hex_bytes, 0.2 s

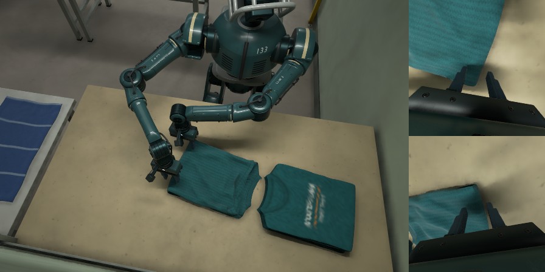R -129 1079 385, 12 98 -16, -93 16 32, 44. L -69 1077 538, 12 98 -14, -92 16 35, 44. Base. Camera 1934, 0 88 48, 100 -1 0

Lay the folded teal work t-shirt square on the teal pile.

7FC7F887D7E77C57B89907F681487F7F17FA83198F800800800
